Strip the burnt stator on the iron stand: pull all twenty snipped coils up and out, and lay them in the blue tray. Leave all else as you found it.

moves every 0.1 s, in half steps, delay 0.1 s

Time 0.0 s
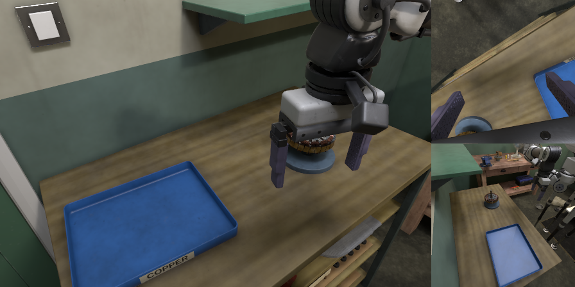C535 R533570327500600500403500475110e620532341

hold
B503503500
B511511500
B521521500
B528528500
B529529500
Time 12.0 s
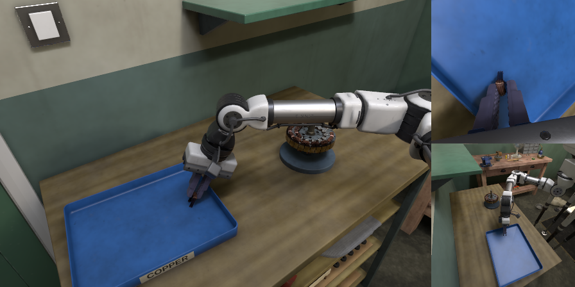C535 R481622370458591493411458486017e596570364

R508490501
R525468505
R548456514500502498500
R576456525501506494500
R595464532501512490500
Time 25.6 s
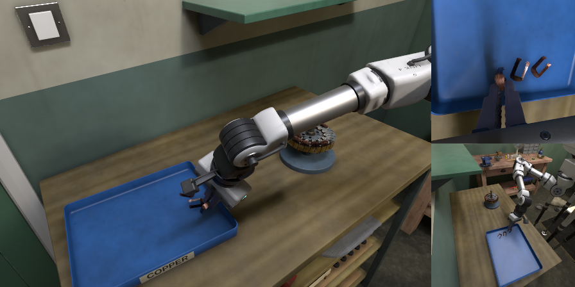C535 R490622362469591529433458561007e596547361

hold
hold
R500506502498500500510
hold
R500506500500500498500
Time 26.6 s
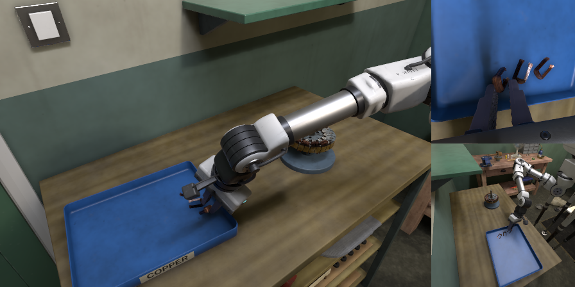C535 R491622361468590529434457561017e596547360

R543456505498502498500
R569456522495506495500
R585464538491514491500
R592474545484520488500
R595482549482522486500
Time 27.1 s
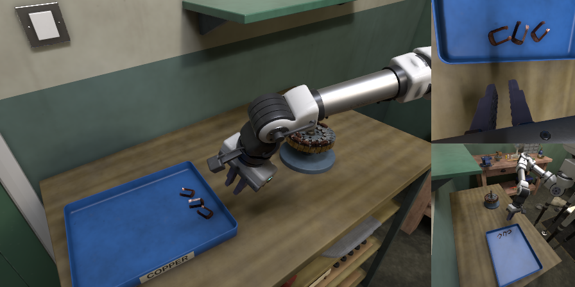C535 R507612367475593526437464568017e609541352

R595484551482522484500
R595482551482524484500
R595482549480524486500e537516477
R595482549480524488500e536534483
R593484549480522488500e526520485
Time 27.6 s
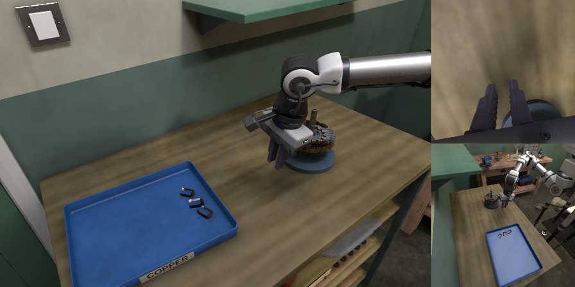C535 R536607382493599511452487587017e624542342

R591482551483520490500
R591480551485516494500
R591482551491510495500
R589484551
R574496545
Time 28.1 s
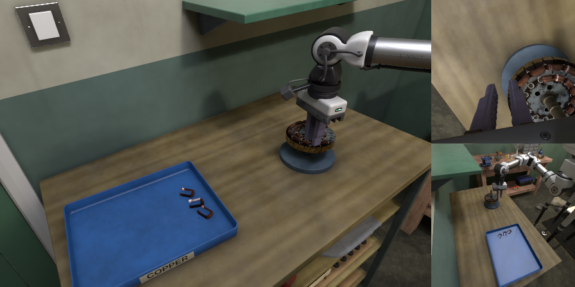C535 R558602395499600500463500593017e628543338

R555516533
R533528520
R513530508
R502524502
R498518500
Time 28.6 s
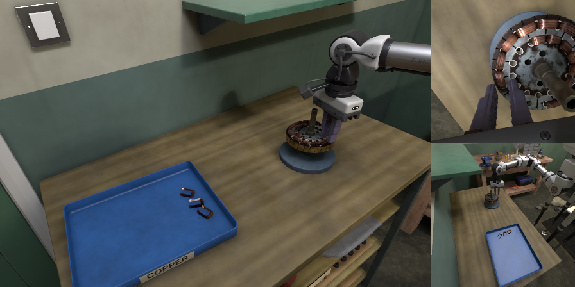C535 R569608401500600500463500593017e632547336

R498512500
hold
hold
hold
R500500500500500500483
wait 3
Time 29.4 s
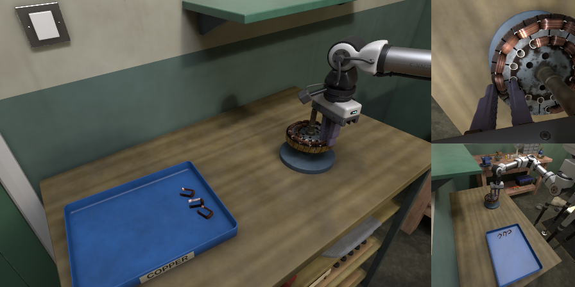C535 R569609401500600500463500593017e632548336

hold
hold
R500498500497500506500
R500498500494500517500
R500492500494502517500
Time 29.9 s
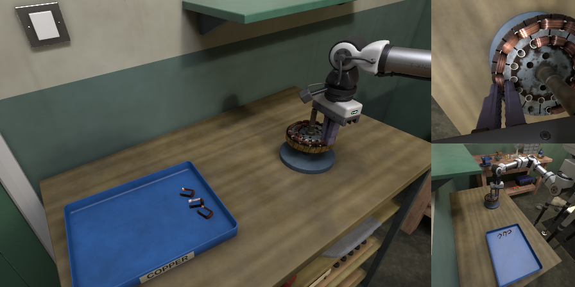C535 R569609401497600499463500593007e632548336

R500486500497502506500
R498466500501500496500
R498436500503498492500
R487430492503500490500
R463444478503500490500
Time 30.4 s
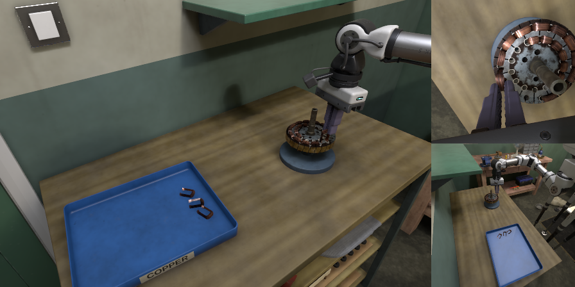C535 R568599401495600499463499593007e632546335

R437468466503500494500
R418490456
R411506451500500498500
R407514451
R409518451e463520543
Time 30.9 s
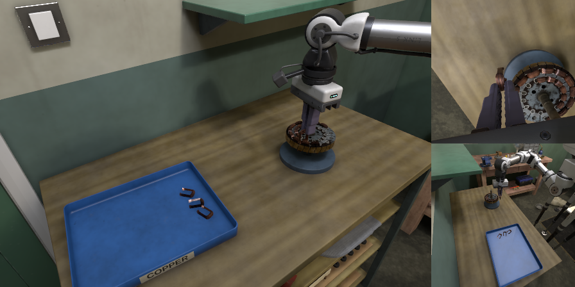C535 R546595389500600500463500593007e623537341

R411522453e463530545
R411524453498500500500
R411524451494500499500
R411524447487500496500
R413524446481500494500
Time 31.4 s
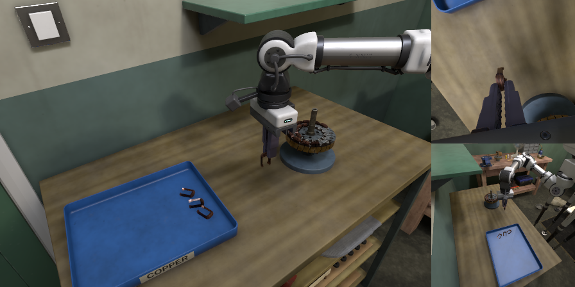C535 R522601375502600495463505593007e608541353

R413524446479500493500
R413524446479500493500
R413524446479500493500
R413522448479500493500
R419532452479500493500
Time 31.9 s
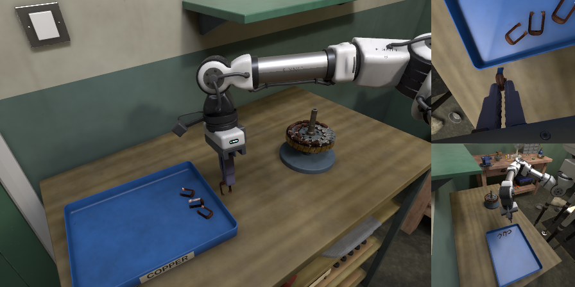C535 R500607362509597477465524590007e587544362

R432548456479500493500e416532519
R452558468481500494500e437530512
R476556485485500496500
R493544495492500497500
R500526498
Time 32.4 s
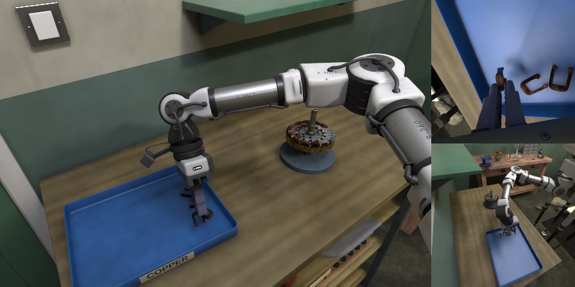C535 R487621353515591461467542584007e567555367

R502510500
hold
R500502500
hold
hold
R500502500500500500510
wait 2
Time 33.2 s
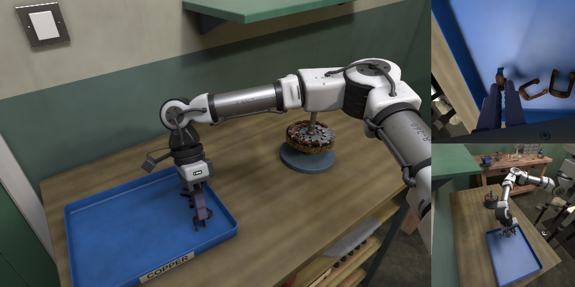C535 R487622353515591461467542584007e567555367

hold
R503488508
R506466519
R524454533502502502500
R552456546506508503500
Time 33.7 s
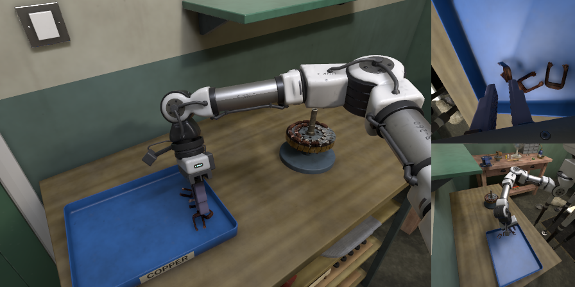C535 R488618356515591461467542585017e568554367

R575464553513514504500
R589476553519520504500
R591482553521522505500
R593484553521522505500
R593482553523524503500
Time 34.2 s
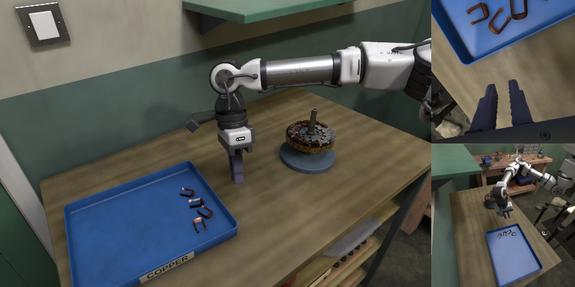C535 R512610372504597475481525595017e597544359

R593482553522524501500
R596484555522524501500
R596484555522522501500e579502452
R595482553520520500500e571512455
R595482553516516498500
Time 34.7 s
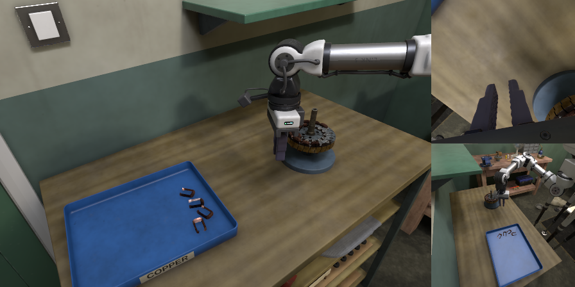C535 R539605387499600496502504600017e619542346

R595482551510510499500
R595484549504504500500
R582496540
R558516529
R534528518
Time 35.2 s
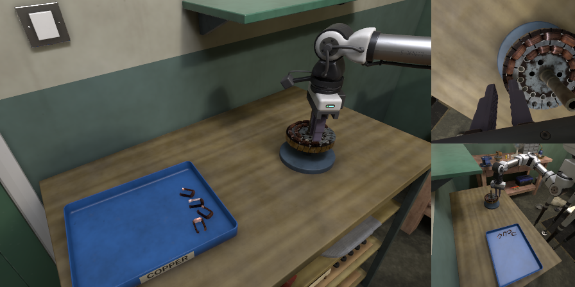C535 R561603398499600500507500600017e629543337

R513530508
R502526502
R498518498
R500510500
R500504500
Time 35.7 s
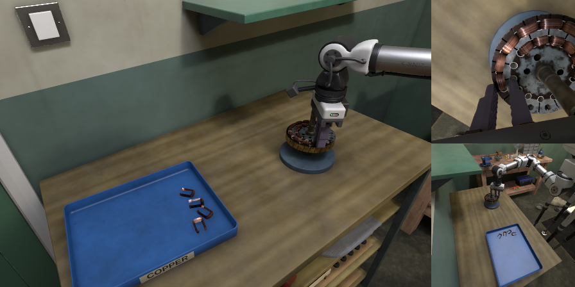C535 R563609399500600500507500600017e630546338

hold
hold
R500500500500500500483
hold
hold
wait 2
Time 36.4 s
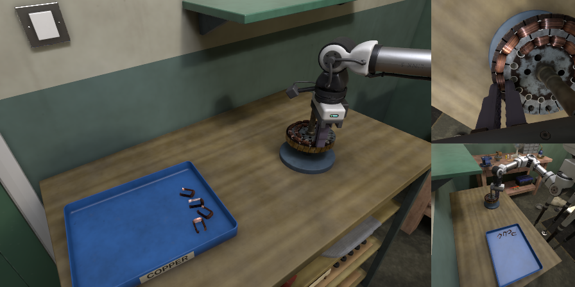C535 R563609399500600500507500600007e630546338

hold
R500498500501500506500
R500498500502500518500
R500492500502500518500
R500482500
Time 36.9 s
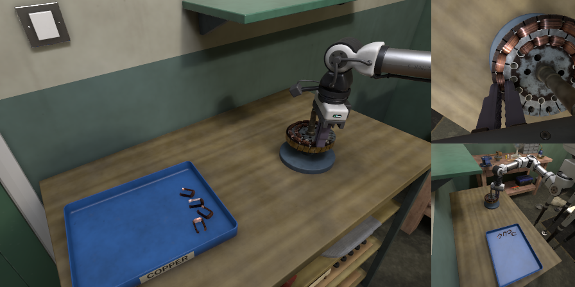C535 R563609399492600501507500600007e633549335

R500458500500500498500
R500424500499500492500
R483406492501500490500
R451398478505500491500
R426458469501500492500
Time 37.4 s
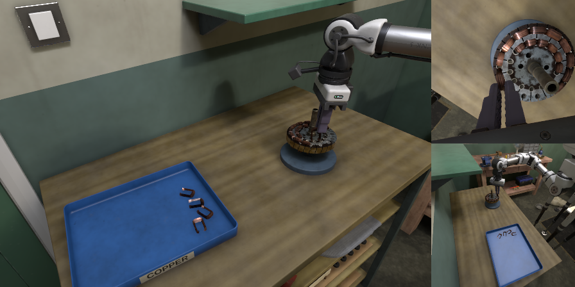C535 R558593397498600501507499600007e628539337

R409510463
R400526458e458526550
R398524456e456534552
R398526458498500500500
R398526456494500501500
